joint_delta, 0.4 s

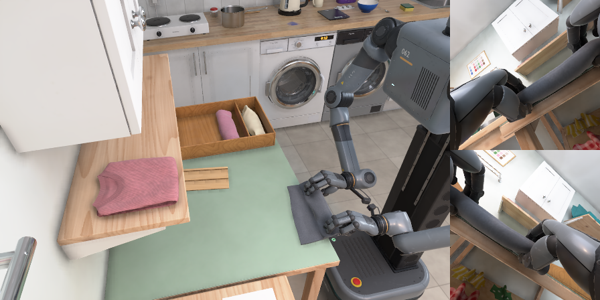R joints 23 19 -99 72 -73 -94 129, 412 26 832, 88 3 -48, 48 0 88, 8, tips 17 37 122, 25 62 124, 6 61 124, -13 41 59. L joints -22 36 -35 88 -127 -54 156, 411 190 833, 87 -4 -49, -49 0 -87, 12, tips 18 -36 122, 25 -64 124, 6 -65 124, -14 -43 57. Torso joints 739. Base. Camera 823 735 1699, -12 -76 -64, -98 19 -5

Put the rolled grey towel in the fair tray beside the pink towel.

R509502491506511494499492t501506498i500496499m500496498r500501497 L499501501506502503497488t500493498i500506499m500505499r500501500 B500500500
